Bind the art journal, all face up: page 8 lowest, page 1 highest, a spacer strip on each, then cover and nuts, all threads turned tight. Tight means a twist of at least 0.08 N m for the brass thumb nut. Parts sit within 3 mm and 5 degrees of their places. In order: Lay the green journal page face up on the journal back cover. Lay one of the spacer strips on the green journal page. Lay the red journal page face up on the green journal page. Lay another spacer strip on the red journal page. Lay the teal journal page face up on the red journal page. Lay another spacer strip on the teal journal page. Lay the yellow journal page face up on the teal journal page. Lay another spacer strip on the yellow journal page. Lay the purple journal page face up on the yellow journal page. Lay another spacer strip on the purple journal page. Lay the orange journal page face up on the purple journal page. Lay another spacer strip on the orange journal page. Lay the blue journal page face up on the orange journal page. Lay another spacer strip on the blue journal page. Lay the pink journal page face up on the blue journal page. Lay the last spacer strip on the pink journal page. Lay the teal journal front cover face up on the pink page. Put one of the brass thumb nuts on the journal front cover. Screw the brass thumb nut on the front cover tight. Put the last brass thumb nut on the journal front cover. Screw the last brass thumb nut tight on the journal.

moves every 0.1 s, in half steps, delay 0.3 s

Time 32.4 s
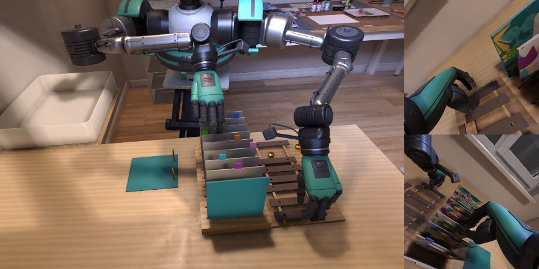C539 R504595376501599489507489401011t515534624i523560626m506560626r490540566l479539560e417556421 L558627336500600499494501600027t515474625i524432625m507432625r490460566l478461559e602567432

hold
R501508504500502500500 L502510500
R499518504 L504520501
R499524504 L504524501
R498524500 L502520500
R500520500 L500516500
R500516500 L498514500
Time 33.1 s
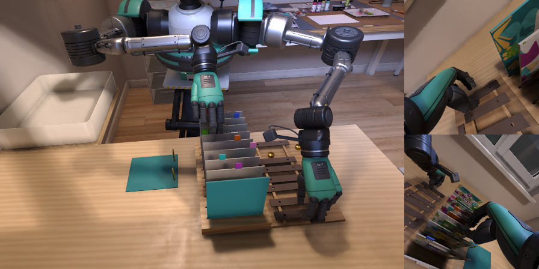C539 R503598376501599488506488401011t515534624i523560626m506560626r490540566l479539560e417557421 L558630336500600499494501600027t515474625i524432625m507432625r490460566l478461559e602568432

hold
hold
hold
hold
hold
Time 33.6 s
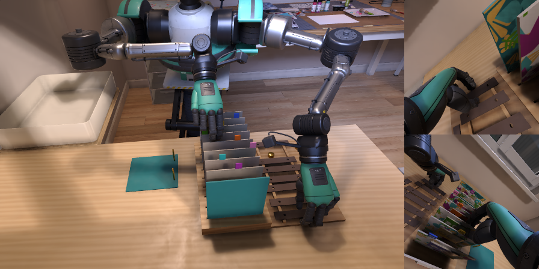C539 R503602376501599489506488401011t515534624i523560626m506560626r490540566l479539560e417558421 L558633336500600499494501600027t515474625i524432625m507432625r490460566l478461559e602569432

R500500500t500506500i500495500m500495500 Lt500495500i500505500m500505500
hold
Rt500506500i500494500m500494500 Lt500495500i500505500m500505500
Rt500505500i500497500m500499500 Lt499500500i500505500m500501500
Rt500503499i500497499m500498499 Lt500496499i500502499m499502499
Rt501508497i499495498m500496497r500500498l500500498 L500500502t501490497i499504499m499505498r500499498l501499499
Rt501513494i498492496m500492495r500500497 Lt502483495i499505498m499507497r500500497l501500497
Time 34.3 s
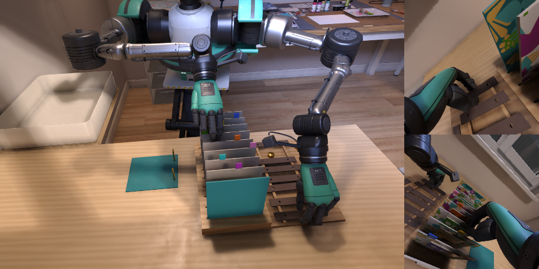C539 R503602376501599488506488401000t515540625i524555626m506555626r490540566l479539560e417558421 L558633336500600499494501600020t515471625i524436626m507436626r490460566l478461559e602568432

Rt501513494l501500497 Lt502483495i499507498m500508497r500500497l501500497
Rt501513495i498491497m499492497r500500497 Lr500500497l501500497
Rr500500497l501501498 Lt501484495r500500497
R501488504l501500498 Lr500500497l500500498
R499474506r500500497l500500498 Li498508497r500500497l500500498
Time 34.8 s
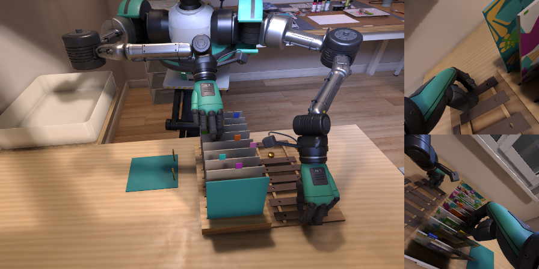C539 R503602376501599489506489401000t515542623i524554625m507554625r490540563l479539557e417558420 L558633336500600499494501600017t515469624i524437625m506437625r490460563l479461557e602569432

R493456506
R481440506m500492496r500501497l500500498 Lr500499498l500499498
R456442505t501510496l500501498
R426448499t501511495r500501498l500501498
R402460492r500501498l500501498 Lr500499498l500499499
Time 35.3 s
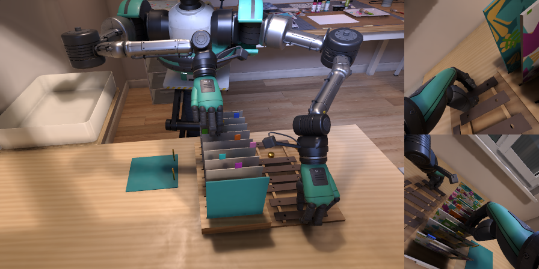C539 R503596377501599488506488401000t515545623i523552625m506551624r490540559l479540554e416555421 L558633336500600499494501600017t515469624i523437625m507437625r490460559l479461554e602568432

R389470489t501511496
R386480486503502497500r499501499l500501499
R388486481509506494500r499501499 Lr499498499l500499499
R402492480514512489500t501503499i499497499m500498499r500501498l500501498
R428496481519516484500t500499500i500498499m500499500r500501500l501500500
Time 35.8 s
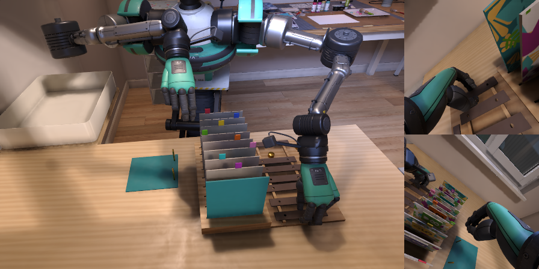C539 R481585376502599488506488401000t515545623i523552625m506551624r490542556l478541551e395553430 L558633336500600499494501600017t515469624i523437625m507437625r490459556l478459552e602569432

R452500484524520480500i500499500m499500500r500500502l501499502 L502492500
R464500483526522480500r500499504l501499503 L502478500
R466500485526522480500l500499503 L504454499
R466502487526522478500t500502500i499498499m500499500r500499502 L506430501502502500500
R467504489526524478500 L508406500502506498500
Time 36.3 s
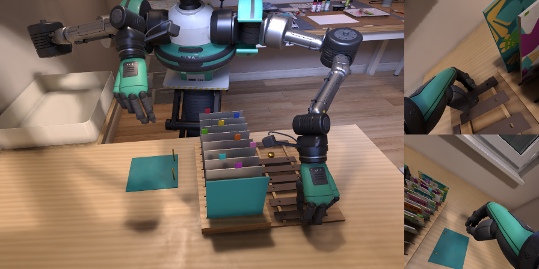C539 R462584372515599503493504400000t515543623i524553626m506552625r490542557l479541552e386557438 L559632336500600499493501600017t515469624i523437625m507437625r490457556l478458551e602568432

R467508491524524478500r500500501 L508396500502512498500i500502500m500503499
R468514495524522478500i500498499l501500501 L504390501502520498500t500498500i500501500e503470503
R467518497526522478500i500497499m500498499 L500388500503528497500t499509505i501498503m500500503r500503510l501503509e498464498
R467518499526522478500 L491394504505534497500t499507504i501499502
R467518499524522478500 L475408509505536497500t499504503i501501501m500501502
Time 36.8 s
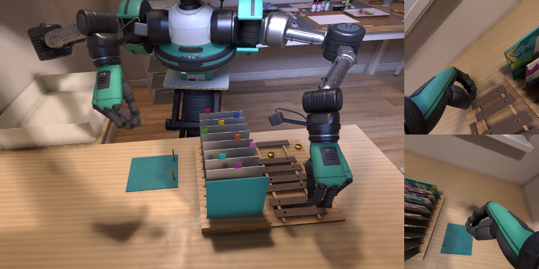C539 R454586369538590520475531408000t515544624i524553625m506552625r490541560l478541554e383560439 L560609336501600500502500600000t516455620i522444623m506445622r490457556l478458551e604563434

R477514499515514486500t500502499 L475446509503526497500t500497501i501505500m500504500
R490506500507506494500 L489478504502510498500t500496500m500505500
Lt500496500i500505500
Lt500495498i499502499m500502499
Lt501489496i498505498m500505497r500499498l500500498
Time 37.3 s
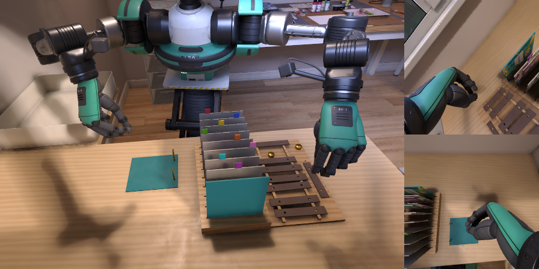C539 R448589369554580528469550419000t515543624i524552625m506552625r490541560l479541555e381563441 L556591337504600502524497597000t515459625i524446626m506448625r490460566l479461560e602558432

Lt502483494i498507497m499507496r500500497l501500497
R502500502 L498500502500502500500t501489496i499505498m499505497l501500498
R511498504495496503500t500499500i499501500m501501500r500500502l500499501 L499500506500508500500t500497499i500499500m500499499r501500500
R524496505490492508500t500494501i500505500m501506500r500499504l501499503 L501502512500514500500t500510500i501489501m500489500r500500502l500500502
R543492509483486514500t500491501i501507500m500508500r500499505l500498503 L500506520500524500500t500518501i501487501m500486501r500500502
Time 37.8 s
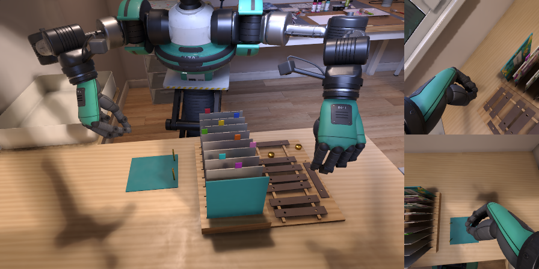C539 R448589369554580528468550419000t515543624i524552625m506552625r490541560l479541555e381563441 L557591338504600502524497597000t515456624i523448625m506449625r490460563l479461558e602558432

R556492513479482519500i500506500r500499503l500499503 L500510527500532502500i500487500m500486501r500500502
R562492513476480522500t500495500r500500502 L500510531500538502500
R565492515474478524500 L499508533500538502500t500504500
R567490514474478522500 L497510533502540500500
R569492516474478522500 L499510533502540500500
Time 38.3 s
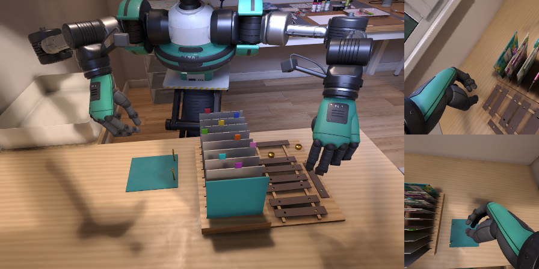C539 R457588371542588523473536411009t515535625i524559625m506559625r490540565l479539559e385561438 L556593342504600501542497591023t515472625i524434626m506434625r490460565l479461559e605559436

R577494514474478522500l500500501 L499510533502540502500
R587498514474478522500 L499510533502540502500
R601498515474478522500 L498510531500540502500
R612502515474480522500 L498510531500540502500
R615508512476480520500 L499510533502540502500
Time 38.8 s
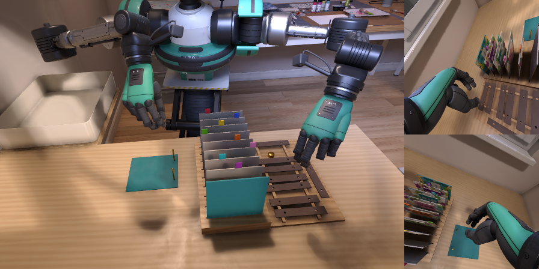C539 R474587374520598508487510401011t515534624i524560625m506560625r490540566l479539560e395556430 L556595350504600501571496571027t515474625i524432625m506432626r490460566l479461559e607561440

R607518512481484516500 L499510533502540502500
R573536509486488511500 L498510531502540500500
R536546505 L498510531500540500500
R509534502 L495510534502540502500e500496500
L495508534502540502500
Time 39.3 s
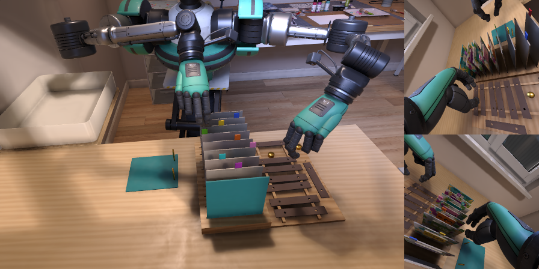C539 R502591376501599489505489401011t515534624i524560625m506560625r490540566l478539560e416552422 L556598359504600499592497538027t515474625i524432625m506432626r490460566l479461559e608563441

L498508531502540500500
R500498500 L499510533500540500500
L499510533500540502500
L499510533502540502500
L498510531502540500500
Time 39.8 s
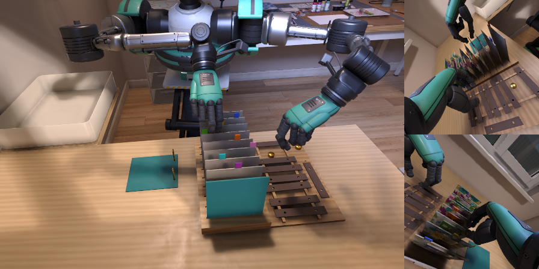C539 R503595377501599488505488401011t515534624i524560625m506560625r490540566l478539560e417553421 L555601366504600499600497507027t515474625i524432625m506432626r490460566l479461559e608563441

L498510531502540500500
L499510533502540500500
L499510533502538502500
L497508531502538502500
L497508531502540500500
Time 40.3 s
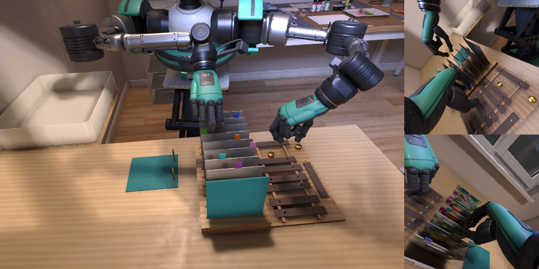C539 R503595376501599488505488401011t515534624i524560625m506560625r490540566l478539560e417553421 L554604375503600498595497468027t515474625i524432625m506432626r490460566l479461559e608564440

L499510533500540500500
L499510533500540500500
L499510533502540502500e497496495
L497510531502540502500
L498510531502540500500
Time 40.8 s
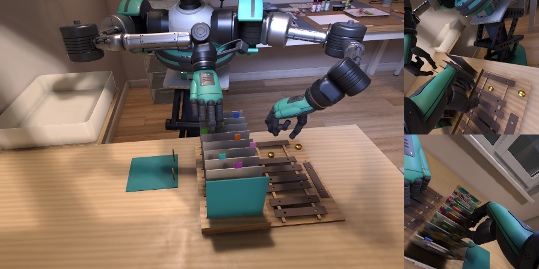C539 R503595376501599488505488401011t515534624i524560625m506560625r490540566l478539560e417553421 L554606383501600498581497441027t515474625i524432625m506432626r490460566l479461559e607565439

L498510531500540500500
L499510533500540500500
L499508533502540500500
L498510531502540500500
L498510531502540502500
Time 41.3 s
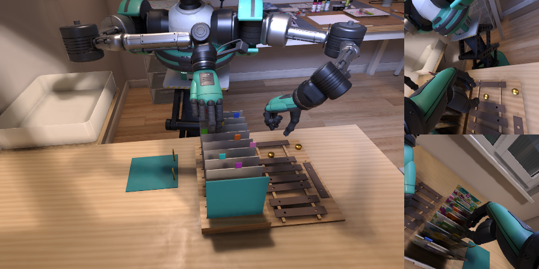C539 R503595376501599488505488401011t515534624i524560625m506560625r490540566l478539560e417553421 L553609390500600498555498416027t515474625i524432625m506432626r490460566l479461559e606565438

L497512531502538502500
L498518531500538500500
L498544527500534500500
L499568523502526500500
L499576515502516500500e497512497
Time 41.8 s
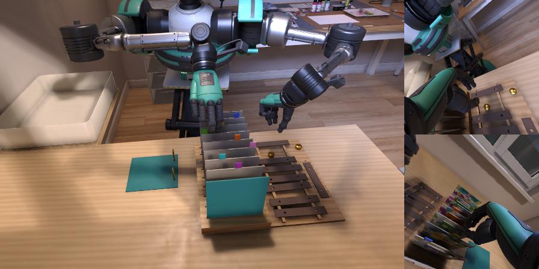C539 R503595376501599488505488401011t515534624i524560625m506560625r490540566l478539560e417553421 L553612399499600499523499403027t515474625i524432625m506432626r490460566l479461559e606566437

L501562506
L500534500
hold
hold
hold
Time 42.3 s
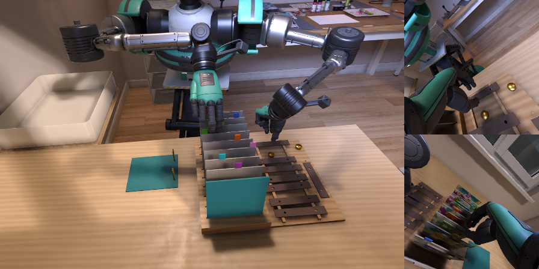C539 R503595376501599488505488401011t515534624i524560625m506560625r490540566l478539560e417553421 L553627402500600499506499400027t515474625i524432625m506432626r490460566l479461559e605569437

hold
R504510501498500500500 L500508500
R507520503 L500518500
R504526501 L500524500500500502500
R502524500 L500522500
R500520498 L500516502
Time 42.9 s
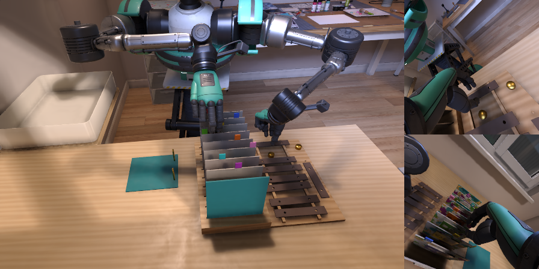C539 R504597377501599487505487401011t515534624i524560625m506560625r490540566l478539560e418554421 L552630402500600499506499400027t515474625i524432625m506432626r490460566l479461559e605570437

R500514500 L500512500
R500508500 L500506500
hold
hold
hold
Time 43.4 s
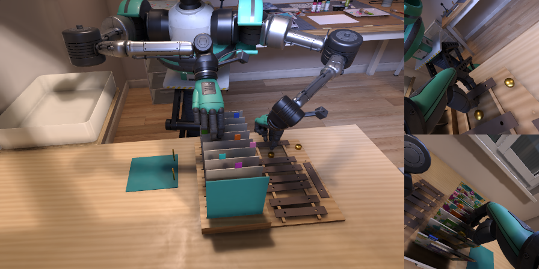C539 R504602376501599487505487401011t515534624i524560625m506560625r490540566l478539560e418556421 L552634402499600499506499400027t515474625i524432625m506432626r490460566l479461559e605571436

R500500498t500505500i500495500m500496500 L500500502t500493500i500505500m500505500
R499498496
R499498496i500495500m500495500 Li500505500m500506500
R499498496t500504500i500495500m500495500 Lt500498499i500501499m500501499
Rt500504500i500495500m500495500 Lt501492498i499503499m500503498r500500499l500500499
Rt500501500i500498500m501500500 Lt501486495i499506498m500506497r500500497l500500497
Rt500506497i499497498m500498498r500500499l501501499 Lt501483495i499508498m500508497l501500497
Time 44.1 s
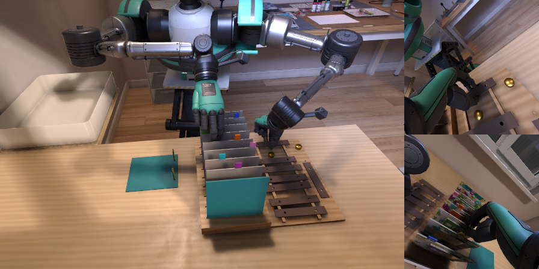C539 R504602376501599487505487401002t515538624i524555626m506555625r490540566l478539560e418556421 L552634402499600499506499400019t515470625i524436626m506436626r490460566l479461559e605571436

Rt501513495i498495497m500496497r500500497l501500497 Lr500500497
R500498500t502516494i498493497m499494497l501500497 Lr500500497l501499498
R500484502t502514495i498493497r500500497l501500497 Ll501500498
R498466502i498492497m499494497r500500497l501500497 Lr500500497l500500498
R488450501 Lr500500497l500500498
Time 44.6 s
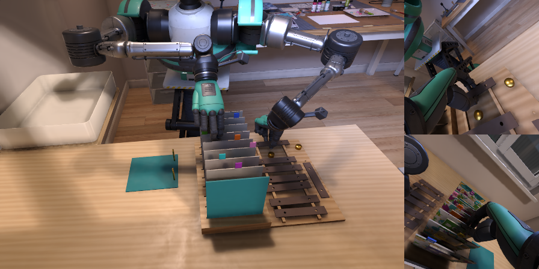C539 R504602375501599487505487401000t515540624i524553625m506553625r490540564l479539558e418556421 L552634402499600499506499400017t515468624i524436625m507436625r490460562l479461556e605571436

R469442498r500500497l500500498
R440444499 Lt502485495r500499498l500499498
R413450496r499500497l500500498
R396462494
R388474491 Lr499499499l500499499
